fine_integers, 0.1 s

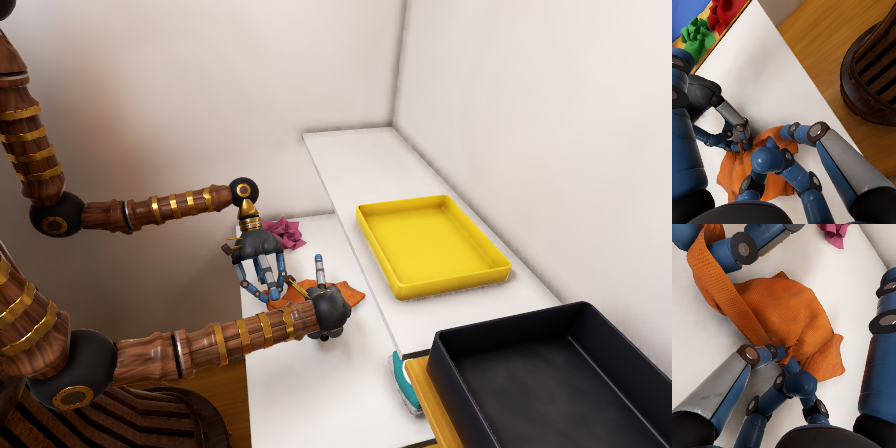R 614 -20 819, 16 62 -77, 97 -25 0, 1, tips 0 -12 180, 146 0 158, 0 9 177, 26 0 113. L 485 36 870, 3 -64 -76, -100 -4 0, 1, tips 0 6 176, 139 0 161, 1 -15 181, 26 0 113. Camera 395 -660 1615, 30 75 -59, 94 -35 3
61396,-1973,81929,-20678,-15974,-7481,131,0,-1154,17950,14581,2,15775,39,937,17708,2562,1,11330,48532,3644,86995,18574,-17844,6826,112,0,617,17615,13941,1,16083,57,-1456,18059,2584,1,11343

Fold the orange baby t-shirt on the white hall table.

60852,-2169,83153,-20985,-15630,-7473,0,0,-330,17434,14575,2,15781,20,558,17525,2569,1,11406,48013,3982,87812,18499,-18212,7019,0,0,287,17421,13989,2,16001,0,-619,17636,2533,1,11343
